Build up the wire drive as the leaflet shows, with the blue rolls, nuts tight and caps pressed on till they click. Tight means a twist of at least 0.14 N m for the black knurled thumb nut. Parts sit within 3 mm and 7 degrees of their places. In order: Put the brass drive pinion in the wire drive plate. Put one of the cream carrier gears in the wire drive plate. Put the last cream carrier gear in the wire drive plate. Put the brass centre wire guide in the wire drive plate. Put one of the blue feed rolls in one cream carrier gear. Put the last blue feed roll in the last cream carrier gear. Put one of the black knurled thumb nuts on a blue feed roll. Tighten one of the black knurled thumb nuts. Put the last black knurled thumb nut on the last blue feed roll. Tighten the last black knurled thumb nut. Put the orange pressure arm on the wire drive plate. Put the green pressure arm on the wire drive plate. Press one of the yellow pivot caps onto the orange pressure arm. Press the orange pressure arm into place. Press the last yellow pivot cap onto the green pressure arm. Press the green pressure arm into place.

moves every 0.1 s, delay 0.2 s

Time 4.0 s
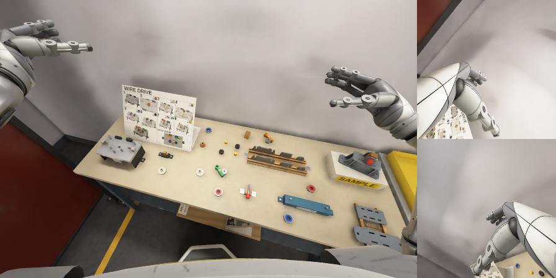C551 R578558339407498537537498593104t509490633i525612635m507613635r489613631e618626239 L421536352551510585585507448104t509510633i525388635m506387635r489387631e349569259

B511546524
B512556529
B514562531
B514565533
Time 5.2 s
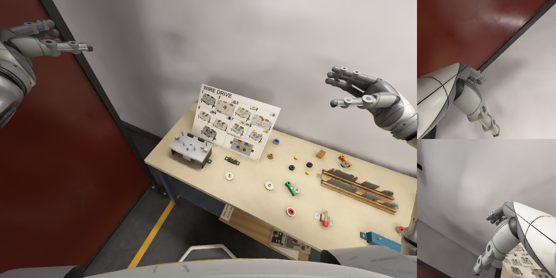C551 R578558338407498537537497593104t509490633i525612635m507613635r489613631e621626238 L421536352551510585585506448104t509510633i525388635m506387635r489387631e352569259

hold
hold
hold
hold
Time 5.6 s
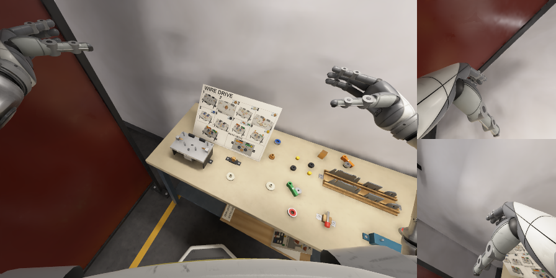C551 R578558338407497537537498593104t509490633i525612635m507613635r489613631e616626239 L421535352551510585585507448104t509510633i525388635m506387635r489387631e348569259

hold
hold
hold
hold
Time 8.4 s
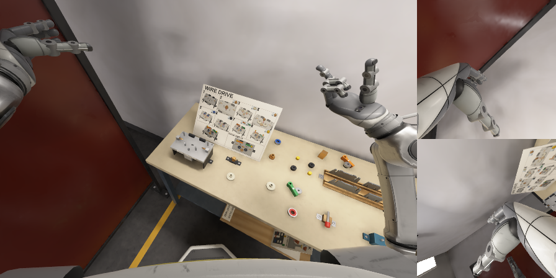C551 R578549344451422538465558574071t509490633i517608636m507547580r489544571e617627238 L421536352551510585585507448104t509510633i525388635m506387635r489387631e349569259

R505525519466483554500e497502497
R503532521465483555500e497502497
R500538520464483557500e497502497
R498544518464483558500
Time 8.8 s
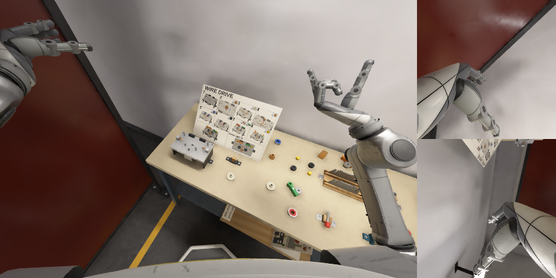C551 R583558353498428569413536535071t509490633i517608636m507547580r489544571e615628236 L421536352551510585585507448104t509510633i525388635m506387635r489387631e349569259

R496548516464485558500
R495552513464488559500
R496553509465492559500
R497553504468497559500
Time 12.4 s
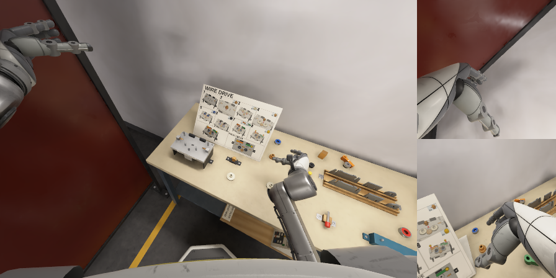C551 R585658353474564572594500534054t511503634i516599636m507547580r489544571e579642222 L421536352551510585585507448104t509510633i525388635m506387635r489387631e349569259

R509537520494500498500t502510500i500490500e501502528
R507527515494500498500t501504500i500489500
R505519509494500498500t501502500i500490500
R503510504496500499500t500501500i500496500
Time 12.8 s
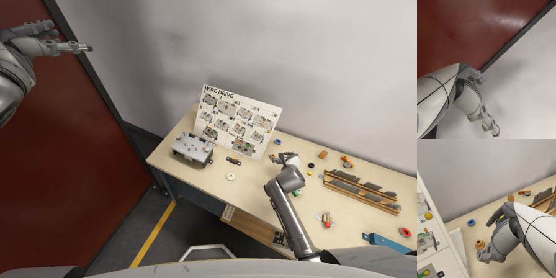C551 R588676363475570567594501534037t513515634i516591636m507547580r489544571e579644233 L421536352551510585585507448104t509510633i525388635m506387635r489387631e349569259

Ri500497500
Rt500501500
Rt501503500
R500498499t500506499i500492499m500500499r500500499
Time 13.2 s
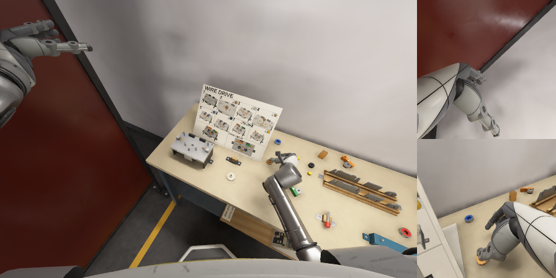C551 R589682365476574563594501534031t513518634i517583636m507547580r489544571e580644237 L421536352551510585585507448104t509510633i525388635m506387635r489387631e349569258

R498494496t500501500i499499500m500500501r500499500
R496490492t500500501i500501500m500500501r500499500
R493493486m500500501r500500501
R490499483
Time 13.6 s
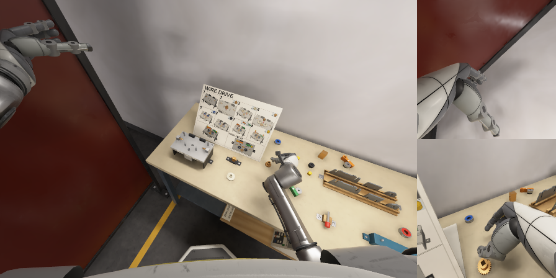C551 R589681365476574563594501534024t514522633i516578635m507547580r489543571e579644237 L421536352551510585585507448104t509510633i525388635m506387635r489387631e349569258

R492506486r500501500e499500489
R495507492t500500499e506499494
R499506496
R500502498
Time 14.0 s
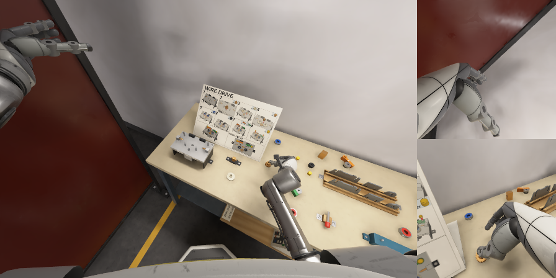C551 R586680360477574563594501534027t514520635i517581635m507547581r489543572e578644232 L421536352551510585585507448104t509510633i525388635m506387635r489387631e349569259

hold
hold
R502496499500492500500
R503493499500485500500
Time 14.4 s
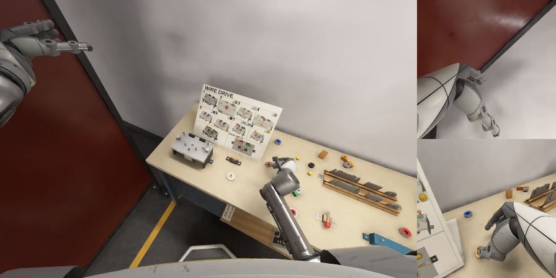C551 R585682359476574563594501534027t514520634i517581635m507547581r489544571e579644231 L421536352551510585585507448104t509510633i525388635m506387635r489387631e349569259

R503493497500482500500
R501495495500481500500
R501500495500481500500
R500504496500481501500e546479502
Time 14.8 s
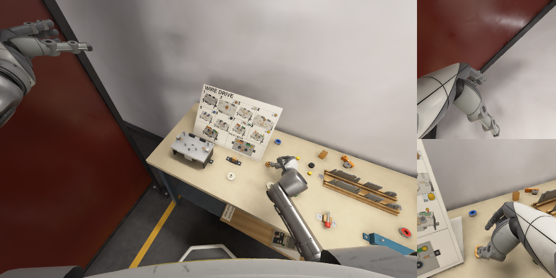C551 R585680358467574558587501549027t514520634i517581635m507547581r489544571e589641229 L421536352551510585585507448104t509510633i525388635m506387635r489387631e349569259

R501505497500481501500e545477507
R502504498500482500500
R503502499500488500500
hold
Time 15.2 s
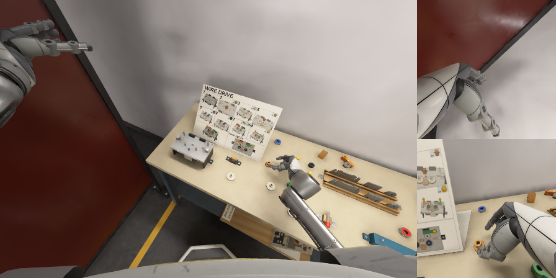C551 R584681357453574548572501570027t514520634i517581635m507547581r489544571e606633229 L421536352551510585585507448104t509510633i525388635m506387635r489387631e349569259

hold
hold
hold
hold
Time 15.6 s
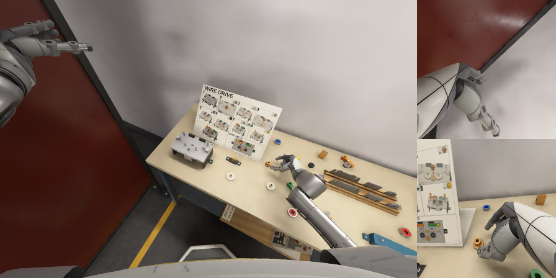C551 R584682356448574542564501577027t514520634i517581635m507547581r489544571e612629231 L421536352551510585585507448104t509510633i525388635m506387635r489387631e349569259

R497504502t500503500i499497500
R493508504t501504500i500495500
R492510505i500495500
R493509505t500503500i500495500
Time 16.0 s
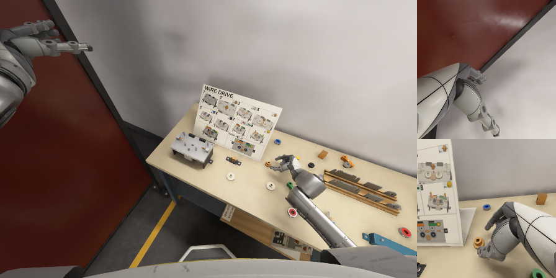C551 R583683357448574542564501577025t514522634i516580635m507547581r489544571e612630231 L421536352551510585585507448104t509510633i525388635m506387635r489387631e349569259

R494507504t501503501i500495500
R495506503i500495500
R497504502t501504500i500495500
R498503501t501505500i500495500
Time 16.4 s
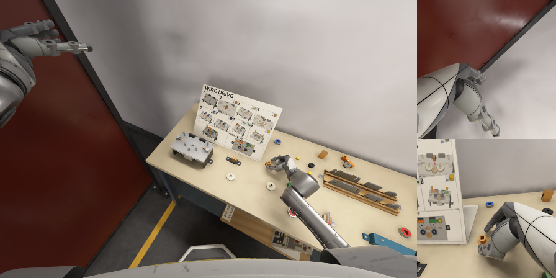C551 R581687359448574542564501577018t514526634i517574636m507547580r489544571e608632233 L421536352551510585585507448104t509510633i525388635m506387635r489387631e349569259

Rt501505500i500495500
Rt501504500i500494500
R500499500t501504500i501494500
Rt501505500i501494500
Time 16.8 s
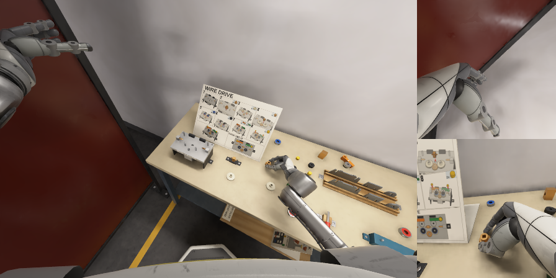C551 R580688360448574542564501577010t515531634i517568636m507547581r489544571e606633234 L421536352551510585585507448104t509510633i525388635m506387635r489387631e349569259

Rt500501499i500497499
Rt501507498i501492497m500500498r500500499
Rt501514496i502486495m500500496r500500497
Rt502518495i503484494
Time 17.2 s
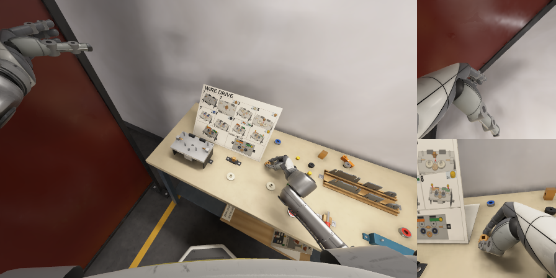C551 R580688360448574542564501577007t515532634i517564636m507547581r489544571e606634235 L421536352551510585585507448104t509510633i525388635m506387635r489387631e349569259

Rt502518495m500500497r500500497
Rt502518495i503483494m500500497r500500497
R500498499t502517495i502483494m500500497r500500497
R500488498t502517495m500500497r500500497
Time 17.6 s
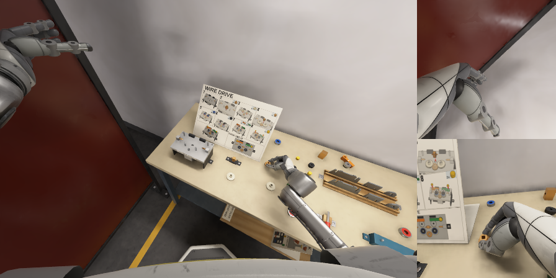C551 R580688360448574542564501577005t516534634i518563635m507547576r489544568e606634234 L421536352551510585585507448104t509510633i525388635m506387635r489387631e349569259

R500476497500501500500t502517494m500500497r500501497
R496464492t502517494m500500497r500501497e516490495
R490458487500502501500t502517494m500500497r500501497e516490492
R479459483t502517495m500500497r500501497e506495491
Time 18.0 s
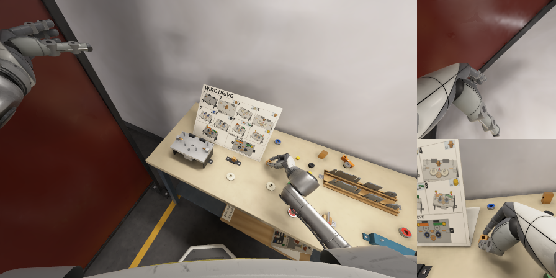C551 R579682359449574543565501576005t516534634i517563636m507547572r489545564e608632234 L421536352551510585585507448104t509510633i525388635m506387635r489387631e349569258

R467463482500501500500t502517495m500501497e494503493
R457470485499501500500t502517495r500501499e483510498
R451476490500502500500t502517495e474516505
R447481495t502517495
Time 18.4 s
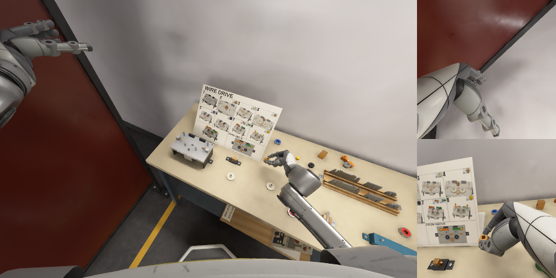C551 R569666353450575544567501575005t516534634i517563636m507548569r489546561e610631230 L421536352551510585585507448104t509510633i525388635m506387635r489387631e349569259

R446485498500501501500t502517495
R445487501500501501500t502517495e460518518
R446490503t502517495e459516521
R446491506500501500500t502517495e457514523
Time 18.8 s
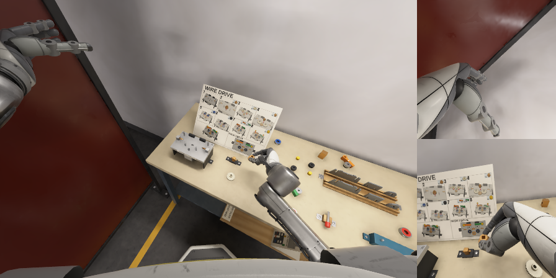C551 R548659351450574545568502573006t516534634i517563636m507548568r489546560e597638232 L421536352551510585585507448104t509510633i525388635m506387635r489387631e349569259

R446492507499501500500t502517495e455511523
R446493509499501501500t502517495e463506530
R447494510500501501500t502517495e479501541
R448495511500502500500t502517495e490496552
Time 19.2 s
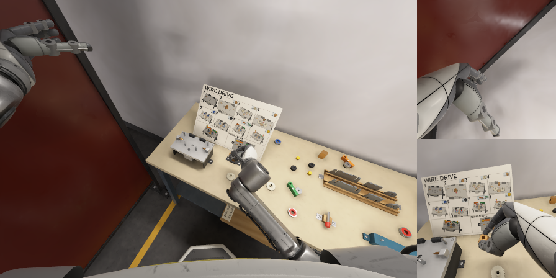C551 R526655354451575545570502572006t516534634i517563636m507548568r489546560e580644241 L421536352551510585585507448104t509510633i525388635m506387635r489387631e349569259

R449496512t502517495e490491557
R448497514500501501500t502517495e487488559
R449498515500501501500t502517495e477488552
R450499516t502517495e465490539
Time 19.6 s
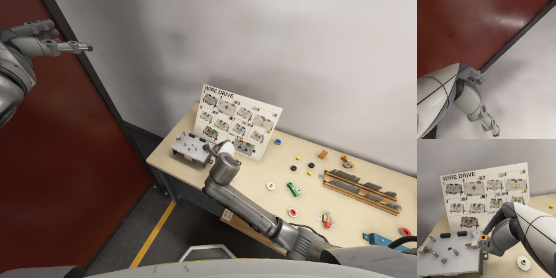C551 R503654359453575547572502570006t516534634i517563636m507548568r489546560e573643260 L421536352551510585585507448104t509510633i525388635m506387635r489387631e349569259

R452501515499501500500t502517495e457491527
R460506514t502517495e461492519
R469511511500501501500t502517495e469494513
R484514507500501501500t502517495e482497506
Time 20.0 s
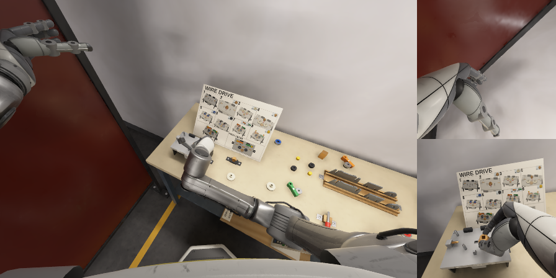C551 R483655366454575548573502568006t516534634i517563636m507548568r489546560e560639276 L421536352551510585585507448104t509510633i525388635m506387635r489387631e349569258

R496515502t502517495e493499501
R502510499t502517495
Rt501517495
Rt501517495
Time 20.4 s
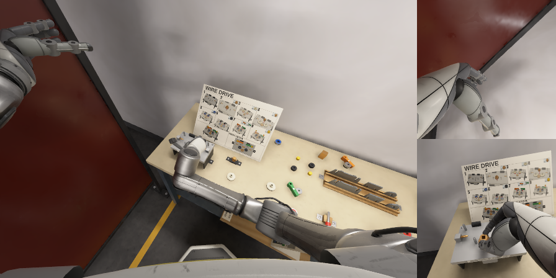C551 R476661369454575548574503567006t516534634i517563636m507548568r489546560e552637279 L421536352551510585585507448104t509510633i525388635m506387635r489387631e350569259

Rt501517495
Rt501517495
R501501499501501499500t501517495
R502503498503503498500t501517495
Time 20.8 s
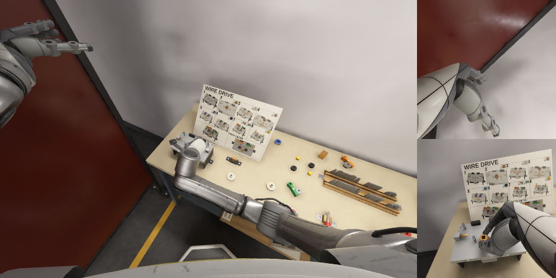C551 R476661369454575548574503567006t516534634i517563636m507548568r489546560e552637279 L421536352551510585585507448104t509510633i525388635m506387635r489387631e350569259

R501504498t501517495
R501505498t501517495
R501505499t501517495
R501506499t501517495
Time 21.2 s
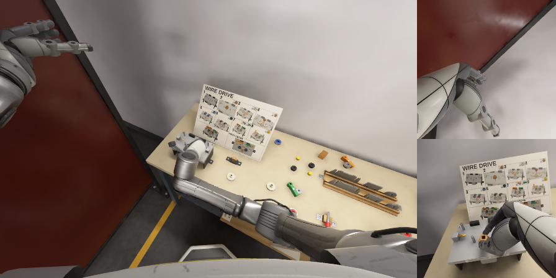C551 R477663369456574551576500565006t516534634i517563636m507548568r489546560e551637278 L421536352551510585585507448104t509510633i525388635m506387635r489387631e349569259

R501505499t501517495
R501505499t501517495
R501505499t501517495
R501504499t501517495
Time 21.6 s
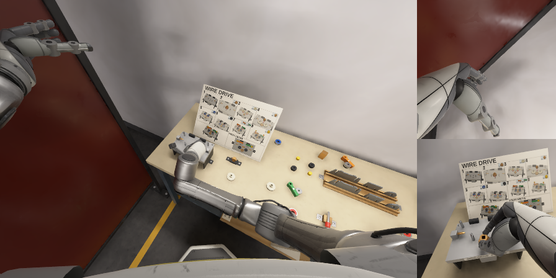C551 R477665369456574551576500565006t516534634i517563636m507548568r489546560e551638277 L421536352551510585585507448104t509510633i525388635m506387635r489387631e349569259

Rt501517495
R501500499t501517495
Rt501517495
Rt501517495
Rt501513496i502487495
R501499499t500504499i501496499
Rt500499500i500501500
R501498499
R501495499t500499500
R501486499i500501500
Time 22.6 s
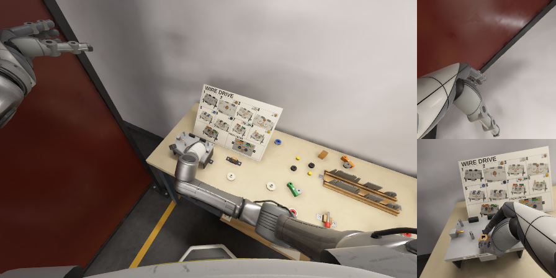C551 R477667369456574551576500565007t516533634i517564636m507548568r489546560e551638277 L421536352551510585585507448104t509510633i525388635m506387635r489387631e350569259

R503476498t500497500i500503500e501498505
R515472491500501500500t499494500i499508500m500500502r500499503e510501500
R529475484499502500500t499491500i499511500m500497505r500498506e521505492
R541484477499502500500t498490500i499512500m500499507r500497507e530508482
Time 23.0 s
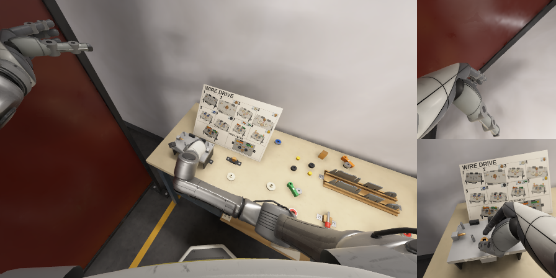C551 R477662369456574551576500565009t515531634i517566636m507548568r489546560e551638278 L421536352551510585585507448104t509510633i525388635m506387635r489387631e350569259

R547493474500502500500t499490500i500511500m500500504r500499506e536508476
R550500472500502500500t498491500i500510500m500500502r500500505e540508472
R550504472499502500500m500500505r500500503e540505470
R549507472499502499500t500498500e540503469
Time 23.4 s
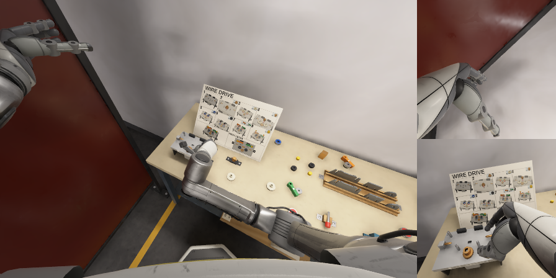C551 R491655360457575551577500564027t514520634i516580636m507547575r489543568e563640271 L421536352551510585585507448104t509510633i525388635m506387635r489387631e349569259

R549510472499502499500m500501504r500500501e541500467
R548516473500502500500t500501500e541497466
R546521474500502500500e539494466
R541529477499503500500e534493467
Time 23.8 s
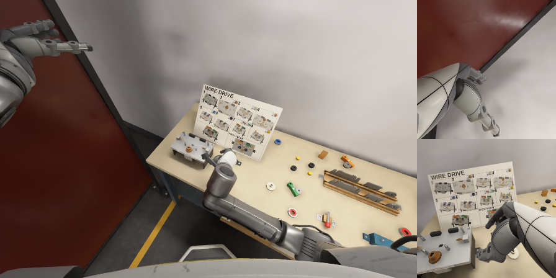C551 R511657349459575551579501562035t513515634i516586636m507547579r489543571e580642258 L421536352551510585585507448104t509510633i525388635m506387635r489387631e349569259

R534534481e526493472
R524537486499502500500e516495479
R515536491499502499500e507498487
R508530495499502500500e499501494
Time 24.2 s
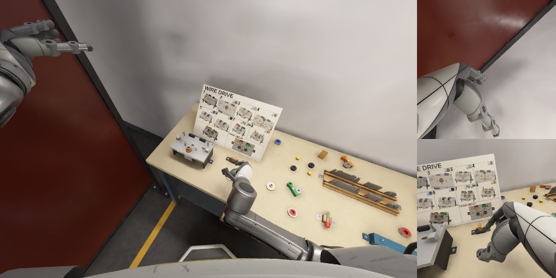C551 R527669340460576552581502559035t513515634i516586636m507547580r489544571e594639244 L421536352551510585585507448104t509510633i525388635m506387635r489387631e349569259

R503522498500502500500e496502497
R502512499
hold
hold
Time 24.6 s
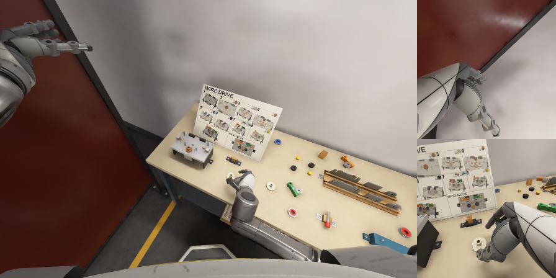C551 R532681338462576552582502557035t513515634i516586636m507547580r489544571e595639240 L421536352551510585585507448104t509510633i525388635m506387635r489387631e349569259

hold
R499504502t500502500i500496500
R496508505t501504500i500495500
R495510507i500494500
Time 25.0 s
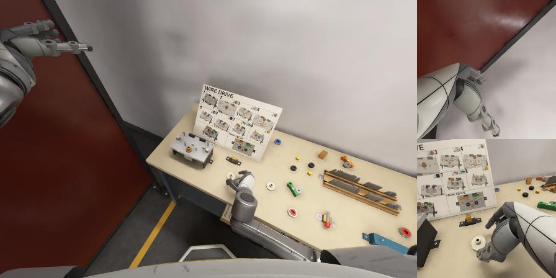C551 R532683338462576552582502557035t513516634i516586636m507547580r489544571e595639240 L421536352551510585585507448104t509510633i525388635m506387635r489387631e349569259

R496509506t501504500i500494500
R497508505t501503500i500493500
R498506504t501503500i500493500
R499504502t501504500i500493500
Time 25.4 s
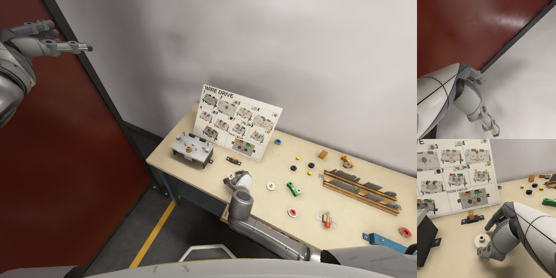C551 R530687341462576552582502557027t514520634i516579636m507547580r489544571e592640242 L421536352551510585585507448104t509510633i525388635m506387635r489387631e349569259

R499503501t501504500i500493500
Rt501505500i500493500
R500500500t501505500i501493499
Rt501505500i501492499
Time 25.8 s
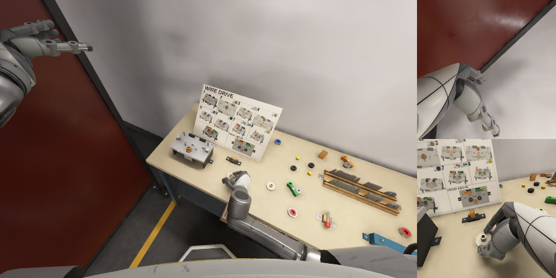C551 R529689342462576553582502557018t514524634i517570636m507547580r489544571e591640243 L421536352551510585585507448104t509510633i525388635m506387635r489387631e349569259

Rt501505500i500498500
Rt501505500
Rt500505499i500494498
Rt501511497i502487496m500500497r500500497
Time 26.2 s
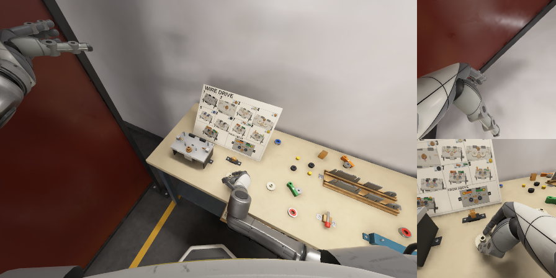C551 R529689342462576552582502557012t515528635i517566636m507547580r489544571e591641244 L421536352551510585585507448104t509510633i525388635m506387635r489387631e349569259

Rt501517495i503481493
Rt501518495i503481493m500500496r500500497
Rt502518495m500500497r500500497
R501498499t501518495m500500497r500500497
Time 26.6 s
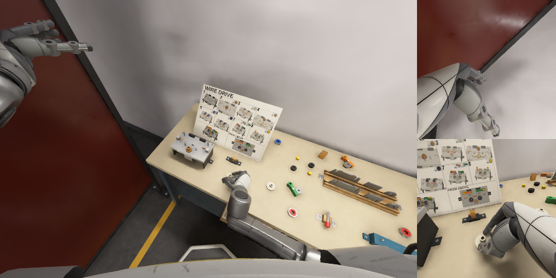C551 R529689342462576552582502557012t515528634i517566636m507548577r489544569e591641244 L421536352551510585585507448104t509510633i525388635m506387635r489387631e349569259

R501488500500498500500t501518495m500500497r500500497e506498505
R500474501500496500500t501516496i503484494m500500497r500501497e511496506
R498459502500494500500t501510497i502489496m500500497r500501497e513494510
R494450504500493500500t501508498i502491497m500500497r500501497e511494514
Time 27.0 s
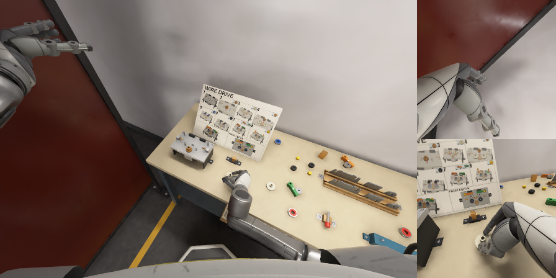C551 R529686343461576552581502558012t515528634i517566636m507548574r489544565e592640244 L421536352551510585585507448104t509510633i525388635m506387635r489387631e349569259

R485448510500491500500t501510498i501490497m500500497e504496523
R476451516500491500500t501512497i501489496m500500497r500501498e494498532
R467459521500491500500t501510498i501491497m500501497e484499539
R460467525500491500500t501509498m500501499r500501499e476499543
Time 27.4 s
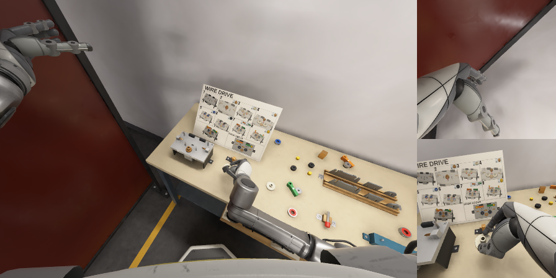C551 R524666346456576547574502567013t515527634i517565636m507548570r489545562e596638250 L421536352551510585585507448104t509510633i525388635m506387635r489387631e349569259

R455476528500491500500t501509498e471498544
R453483530500491500500t501509498e469496544
R453489530500491501500t501511498i501490497e468494541
R452493530500491501500t501513497i502488496e467492539
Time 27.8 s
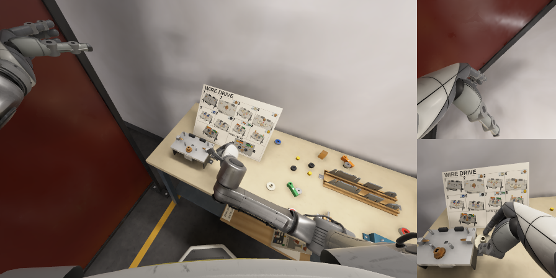C551 R507654356451577541566502575013t515527634i517565635m507549568r489546561e587638266 L421536352551510585585507448104t509510633i525388635m506387635r489387631e349569258

R451498530501491501500t501515497i502486496e467490537
R453502530501491500500t502516496i503485495
R458506527500491500500t502518495i503483494
R466508522500491501500t502519495i503482493
